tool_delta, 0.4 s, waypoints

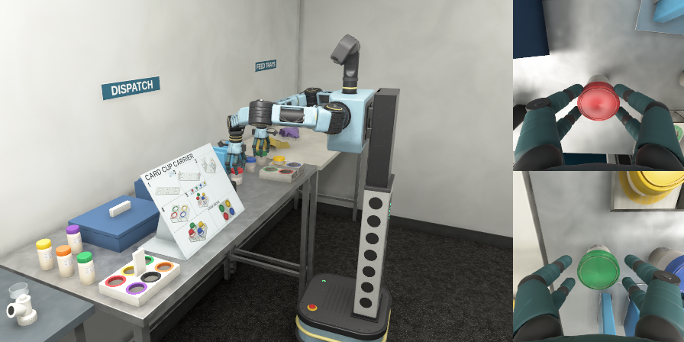R 26 610 2090, 0 100 0, -40 0 -91, 71, tips 19 -44 131, 19 43 131, -19 44 131, -19 -44 131. L -94 604 1786, 0 100 0, 41 0 91, 40, tips 19 28 130, 19 -28 130, -19 -31 131, -19 32 131. Base. Camera 1530, 0 32 95, 100 0 0

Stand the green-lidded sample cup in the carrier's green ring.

R500500500500500500501t500500500i500500500m500500500r500500500 L494506434500500500485t500488497i500520494m500524493r500476493 B500500500
